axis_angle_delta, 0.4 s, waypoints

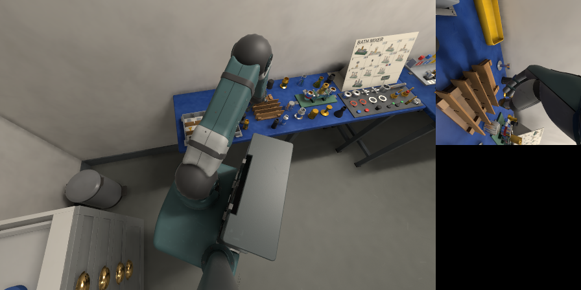R -69 -635 112, -56 -34 -76, 52 -86 0, 17, tips 15 33 125, 21 65 126, 4 65 126. Base. Head -71 62. Camera -39 112 856, 15 -44 -88, -95 -33 0

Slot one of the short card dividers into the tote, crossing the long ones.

position: -0.6 -3.5 -1.8; gripper: 1.7; thumb: 0.0 0.0 0.0; index: 0.0 0.0 0.0; middle: 0.0 0.0 0.0
head: 0.1 0.0
